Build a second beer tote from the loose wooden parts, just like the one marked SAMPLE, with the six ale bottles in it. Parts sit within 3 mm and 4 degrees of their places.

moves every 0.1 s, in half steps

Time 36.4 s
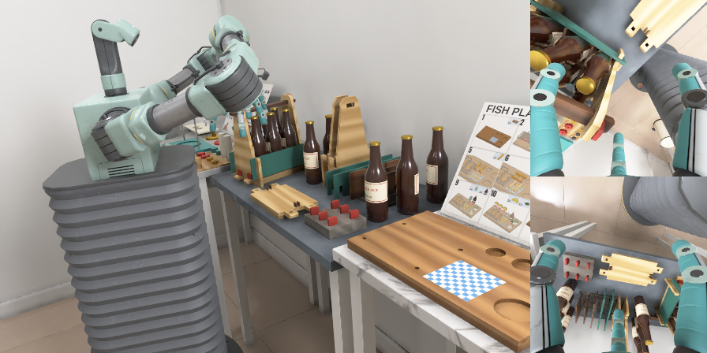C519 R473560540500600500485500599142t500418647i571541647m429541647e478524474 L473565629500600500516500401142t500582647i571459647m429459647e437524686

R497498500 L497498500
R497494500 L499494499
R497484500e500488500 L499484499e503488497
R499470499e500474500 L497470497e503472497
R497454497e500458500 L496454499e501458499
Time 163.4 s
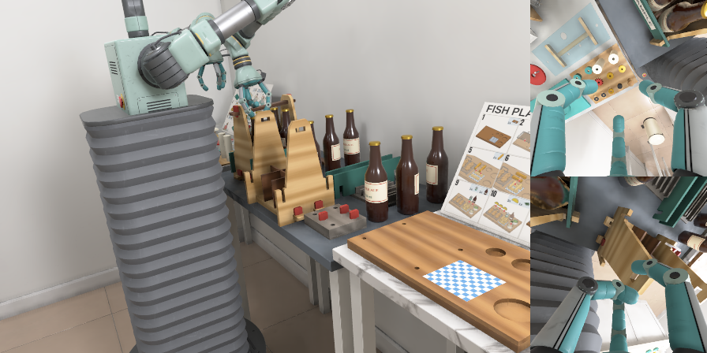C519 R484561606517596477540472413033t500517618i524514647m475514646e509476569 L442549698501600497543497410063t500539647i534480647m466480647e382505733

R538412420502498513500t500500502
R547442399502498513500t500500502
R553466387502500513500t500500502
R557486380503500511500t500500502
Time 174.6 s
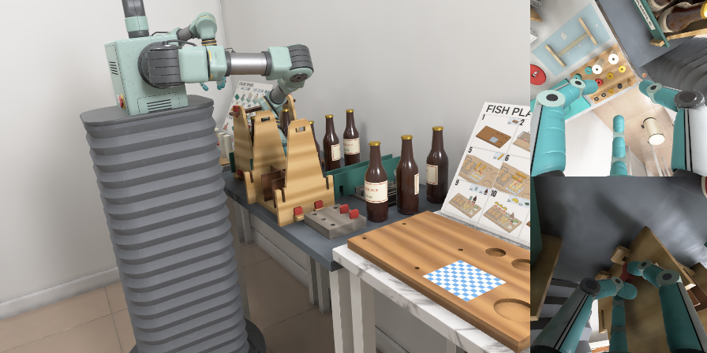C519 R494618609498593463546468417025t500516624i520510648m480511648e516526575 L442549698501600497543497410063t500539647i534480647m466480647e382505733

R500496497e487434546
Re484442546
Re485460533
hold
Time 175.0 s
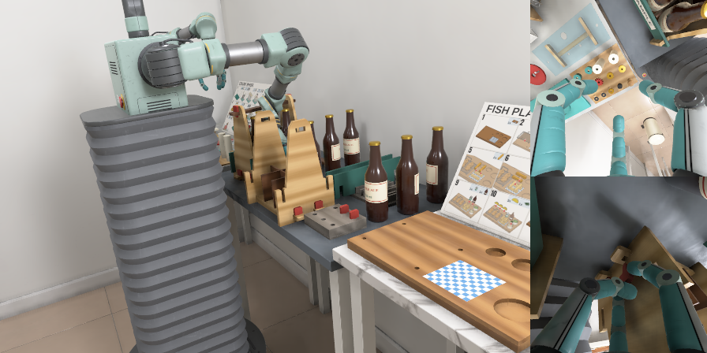C519 R494617609498593463546468417025t500516624i520510648m480511648e513515582 L442548698501600497543497410063t500539647i534480647m466480647e382505733

hold
hold
hold
R500506497498502496500
R498516496497504489500e492522514
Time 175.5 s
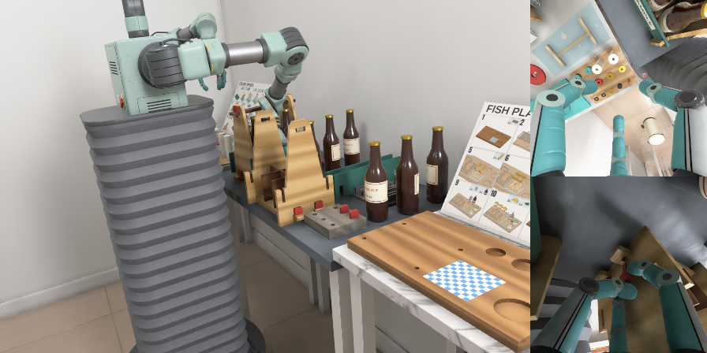C519 R494618609498593463546467417025t500516624i520510648m480511648e513514583 L442549698501600497543497410063t500539647i534480647m466480647e382505733

R498520496497504489500e493526513
R498518496e499530501
R501512496504502498500
R500510494507500501500
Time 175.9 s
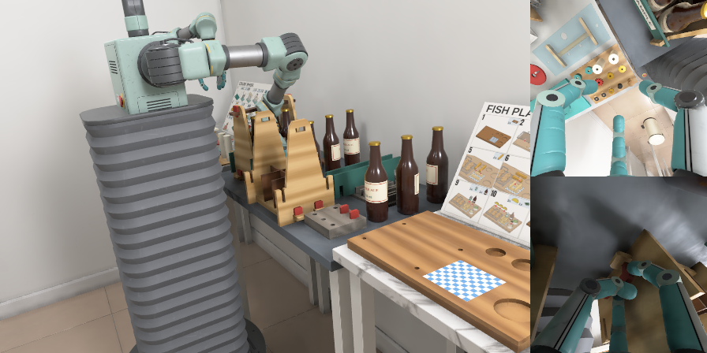C519 R494621609502592462542464417025t500516624i520510648m480511648e513519584 L442549698501600497543497410063t500539647i534480647m466480647e382504733

R500502494506500503500
hold
R499498499
hold
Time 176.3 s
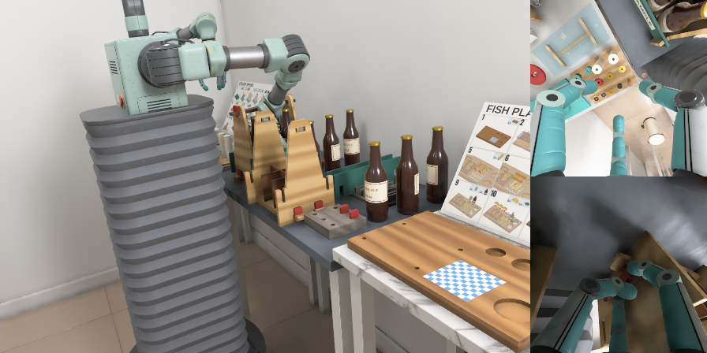C519 R494622609501593464543467416025t500516624i520510648m480511648e514519582 L442549698501600497543497410063t500539647i534480647m466480647e382505733

hold
Rt500498500i499500500m500499500
Rt500499500i499500500m500499500
Ri499500500
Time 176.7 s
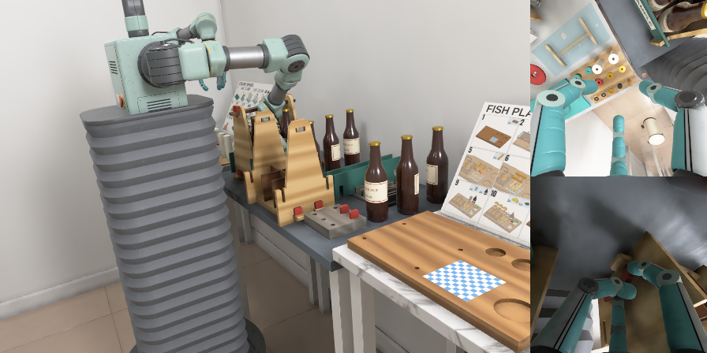C519 R494622609501593464543467416025t500515624i520511648m479511648e514519582 L442549698501600497543497410063t500539647i534480647m466480647e382505733

Rt500501499i499500500m501500500
Rm502501499
Ri499500499m503501499
hold
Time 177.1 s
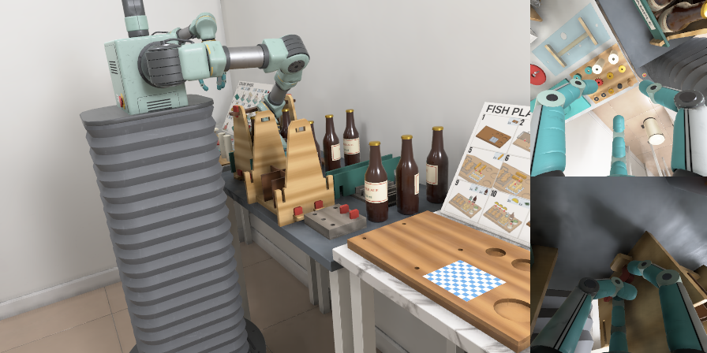C519 R494622609501593464543467416025t500516623i520511649m480511648e514519582 L442549698501600497543497410063t500539647i534480647m466480647e382504733

hold
hold
R496498504509500503500
R493500513516500507500
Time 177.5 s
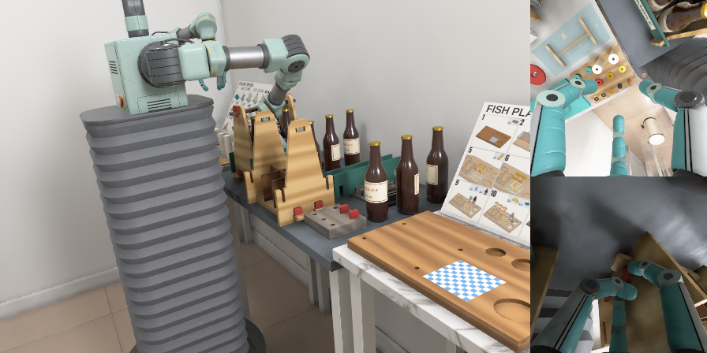C519 R494622609500594465543468416025t500516623i521511648m480512648e514519582 L442549698501600497543497410063t500539647i534480647m466480647e382505733

R502502518517500508500
R513504518511500505500
R520504511503500503500t500499500i501500500m498500500
R520504500496500499500i501501499
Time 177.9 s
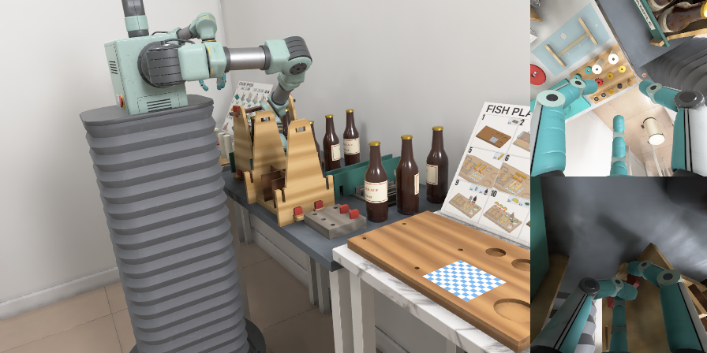C519 R496623613497596472544476413024t500516623i520511648m482512648e515521579 L442549698501600497543497410063t500539647i534480647m466480647e382505733

R514506491493500496500i502501500
R510508487491500495500t500500499i501501499m498501499
R504514490
R501518493t500501498e497526503
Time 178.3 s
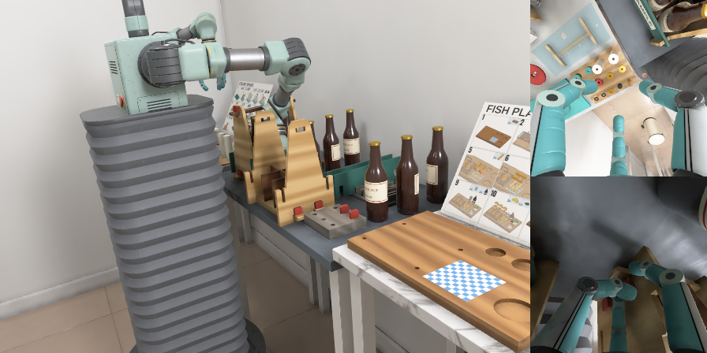C519 R498625611499595467543471415026t500516622i521511647m479512647e514522581 L442549698501600497543497410063t500539647i534480647m466480647e382505733

R498514496e499526499
Rt500501498
Rt500501499i500501500
hold
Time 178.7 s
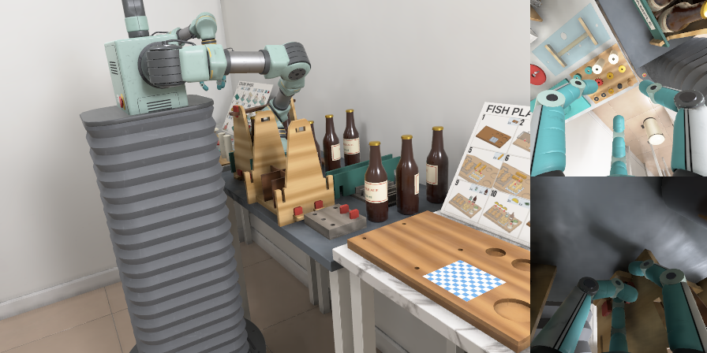C519 R498627611499594467543471415028t500517620i521512647m478512647e514525580 L442548698501600497543497410063t500539647i534480647m466480647e382505733

Rt500500499
R499494499t500499500m500502499
R497476503
R493454507t500499500
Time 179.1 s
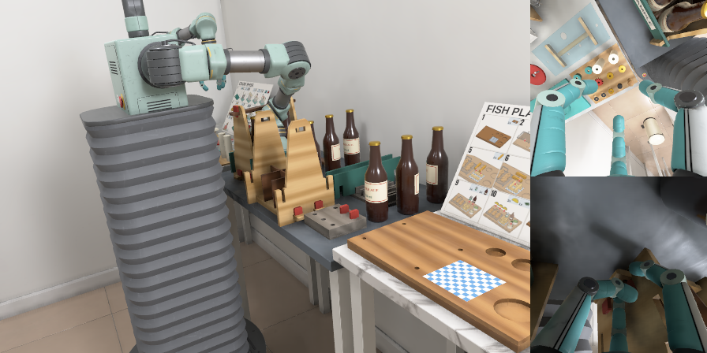C519 R498626612499594467543471415028t500516620i521512647m479513646e514524580 L442549698501600497543497410063t500539647i534480647m466480647e382505733

R493440507t500500499
R492440506m500499501
R496458502t500501498
Rt500501499
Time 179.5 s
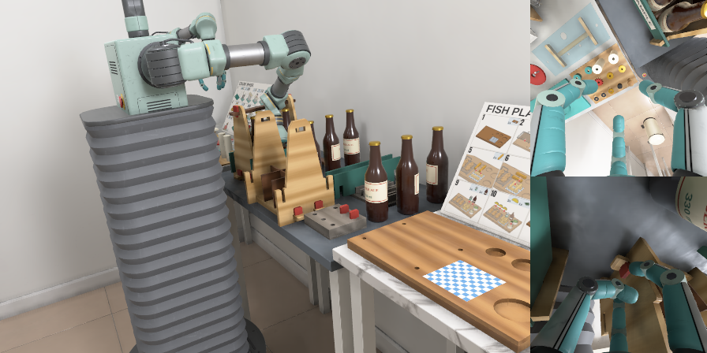C519 R497616613499595467543471415028t500517619i521512647m478513647e515516580 L442549698501600497543497410063t500539647i534480647m466480647e382505733

hold
Rt500500501
hold
R499492499t500500502
R502470504t500500502
R506442514t500500503
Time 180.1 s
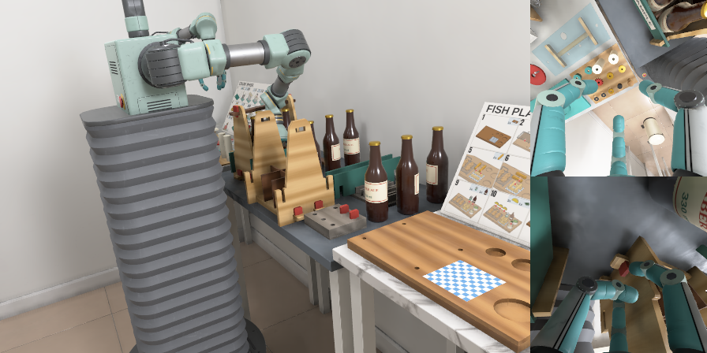C519 R497614614499594467543471415028t500517620i521512647m479513647e515515580 L442549698501600497543497410063t500539647i534480647m466480647e382505733

R513414518t500500503
R516398518t500500503
R524390512
R533392504t500500499
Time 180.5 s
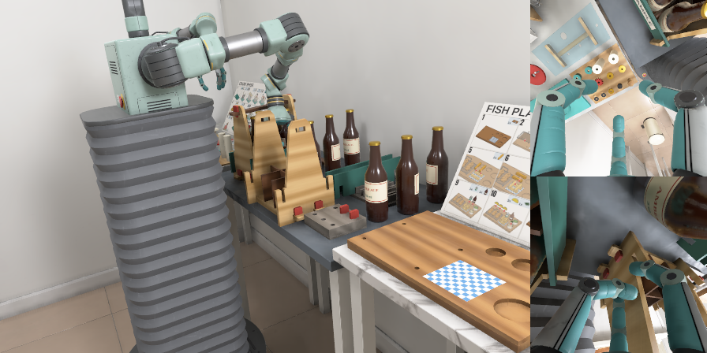C519 R500600617499595467543471415028t500517624i521512647m479513647e514503579 L442549698501600497543497410063t500539647i534480647m466480647e382505733

R547398492t500499500
R558408478
R568430458t500498500
R572454442t500499500
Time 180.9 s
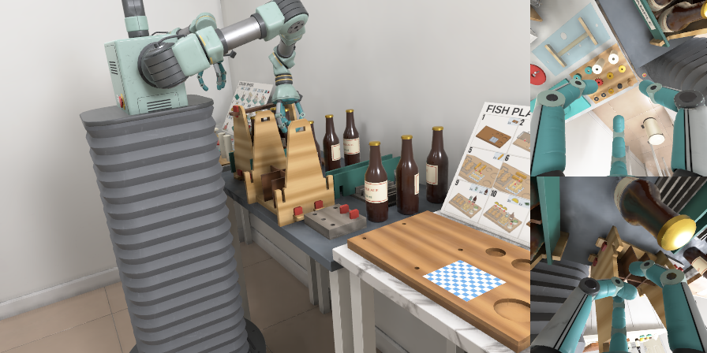C519 R510581614499595467543471415027t500516624i521512647m479513647e514490572 L442549698501600497543497410063t500539647i534480647m466480647e382505733

R564478439t500499500
R548488449t500500499
R526496467
Rt500501499
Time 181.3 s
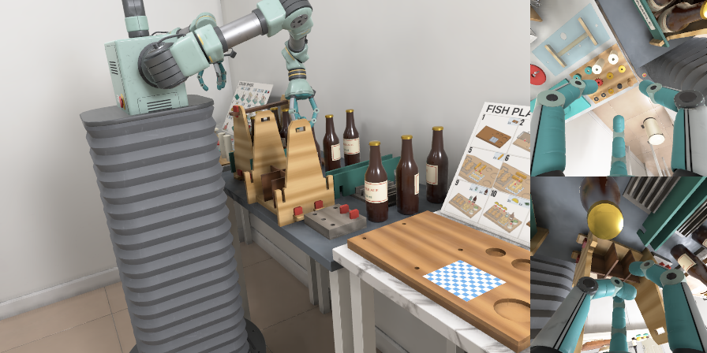C519 R520578605499595467543471415027t500515622i521512647m479513647e516488563 L442549698501600497543497410063t500539647i534480647m466480647e382505733

Rt500501498
hold
Rt500501498
hold
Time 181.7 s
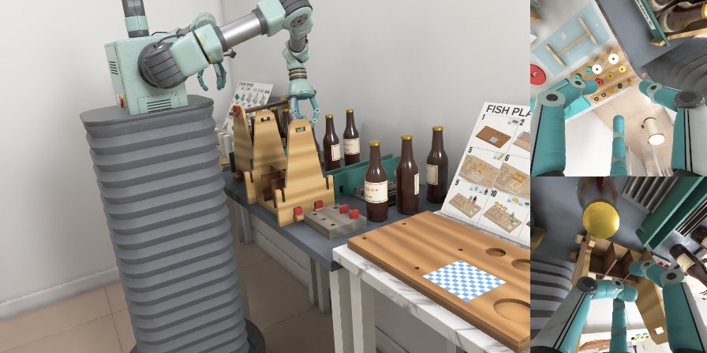C519 R520578605499594467543471415028t500517620i521512647m479513647e516488563 L442549698501600497543497410063t500539647i534480647m466480647e381505733

Rt500501500 B500494500
Rt500500501 B501482501
Rt500500502 B501470501
Rt500500502 B501459502
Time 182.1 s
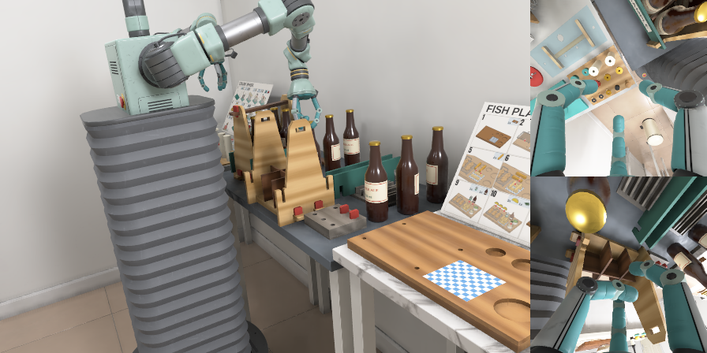C519 R523578601499594467544470415028t500517621i521512647m479513647e519488556 L444549694502600497543496410063t500539647i534480647m466480647e385504726

Rt500499503 B502450502
B502442502
Rt500500499 B502438502
Rt500500499 B502437502
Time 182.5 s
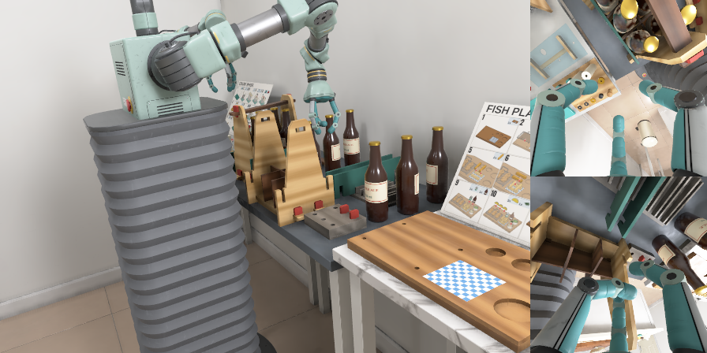C519 R535578578499595467544471415028t500517623i521512647m479513647e530488535 L456548670501600498543497410063t500539647i534480647m466480647e396504705

B503439502
Rt500500499 B502443502
Rt500499500 B502449502
B502457502
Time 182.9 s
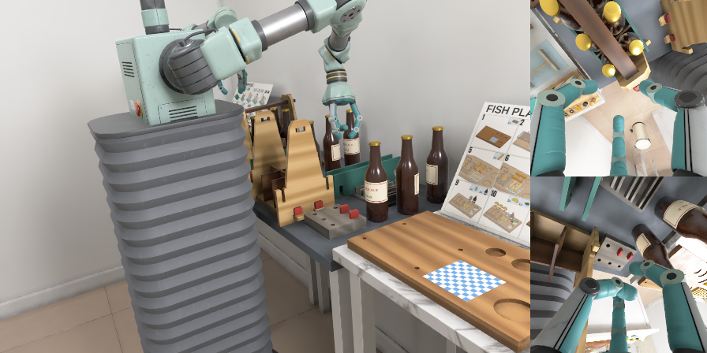C519 R546578557499595467545471415028t500516622i521512647m479513647e542488515 L467548648501600498544497410063t500539647i534480647m466480647e405505683

R496496502 B501467502
B500479501
B500491500
Rt500500499
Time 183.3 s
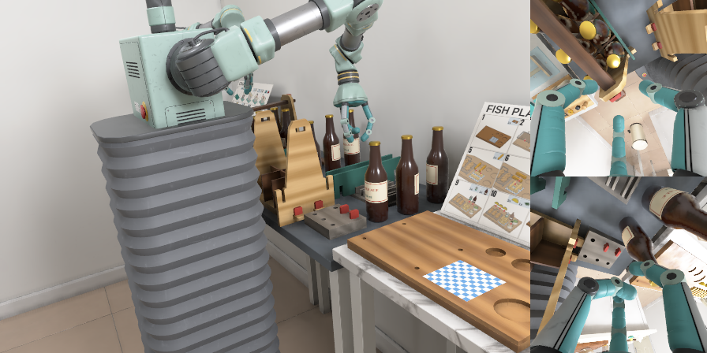C519 R551578547499595468545472415027t500516623i521512647m479513647e547488507 L472548639501600498544498410063t500539647i534480647m466480647e409505674

hold
hold
Rt500501499
Rt500501498
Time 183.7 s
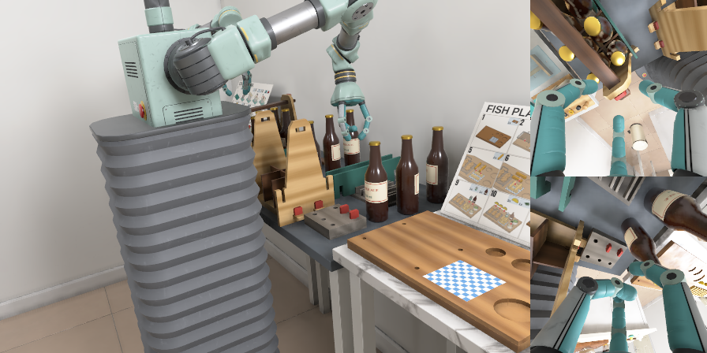C519 R550578550500594467545471416027t500516621i521512647m479513647e547488507 L471549641502600497545497411063t500539647i534480647m466480647e410505674

Rt500501498
hold
hold
Rt500500501
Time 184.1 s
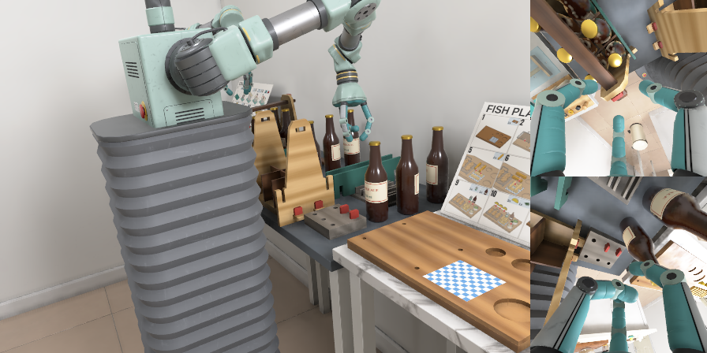C519 R551578548499595467545471415028t500517619i521512647m479513647e547488506 L471548640501600498544497410063t500539647i534480647m466480647e410505674

Rt500500502
Rt500500502
R500498494500502500500t500484516i498498500m503498500
R501500499501510496500t500459524i504502500m496502500
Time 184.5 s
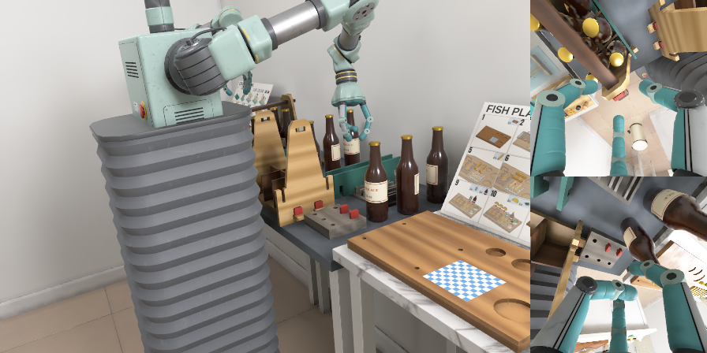C519 R551578549499594467545471415026t500514625i521512647m479512647e547488506 L471549641501600497545497411063t500539647i534480647m466480647e410505674

R503502503503520494500
R503502508504530490500t500471510
R504504510504538487500t500488503
R507504513505542486500
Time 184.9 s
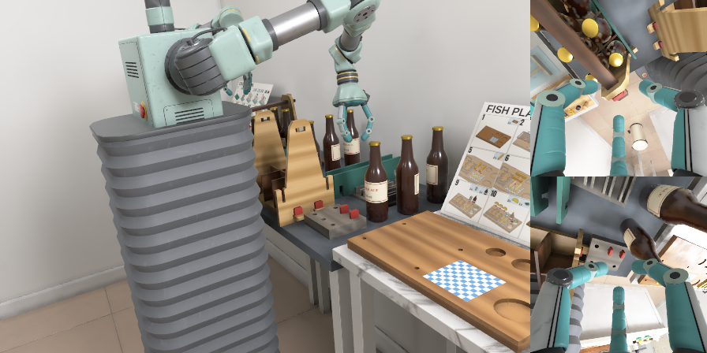C519 R552579551499595469528470409039t500474646i525514647m475515647e547489507 L471549640501600497544497410063t500539647i534480647m466480647e410505674

R507506513505544486500t500497501
R509506514505542486500
R507506515504542487500
R509506517505542489500
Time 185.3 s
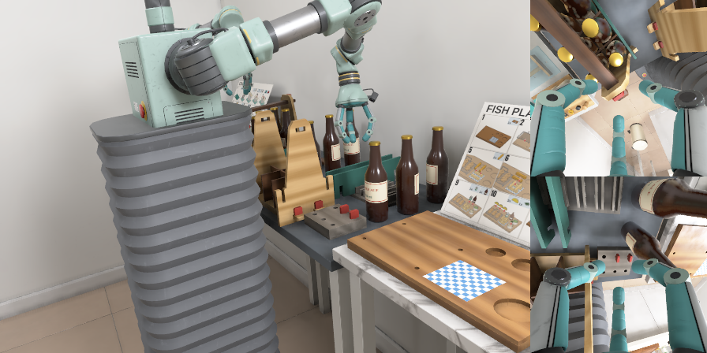C519 R553580554500596472500472404042t500471647i525514647m475515647e548491508 L471549640501600497545497411063t500539647i534480647m466480647e410505674

R507506515505544489500
R509508517505544489500
R509508517504544487500
R510508518504542487500
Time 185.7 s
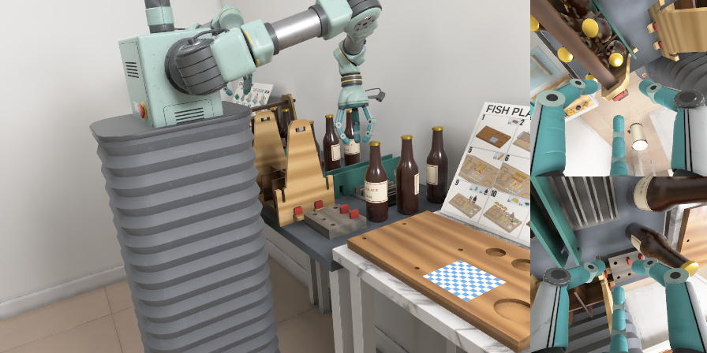C519 R555582558499597475472475407042t500471647i525514647m475515647e548494509 L471549640501600497544497410063t500539647i534480647m466480647e410505674

R510508518505542489500
R510508518505542489500
R510508518505544489500
R509508520505544489500
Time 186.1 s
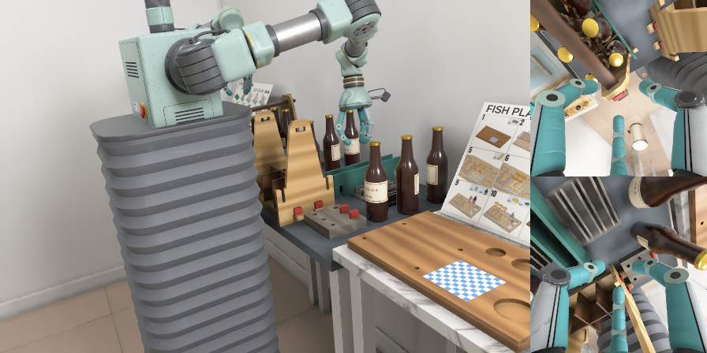C519 R557584562500597477446481418042t500471647i525514647m475515647e548497511 L471549640501600497544497410063t500539647i534480647m466480647e410505674

R509510520505544491500
R510510518505544491500
R510510518505544491500
R509510517505544491500
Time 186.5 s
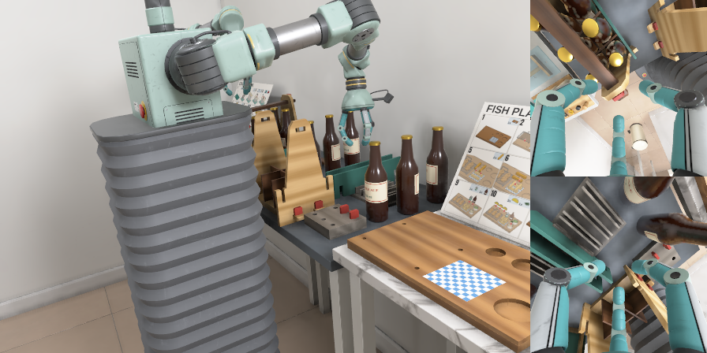C519 R560586566499598481424487436042t500471647i525514647m475515647e548500513 L471549640501600497544497410063t500539647i534480647m466480647e410505674

R509510517505542491500
R509510517505544491500
R507512515505544491500
R507514515504544493500
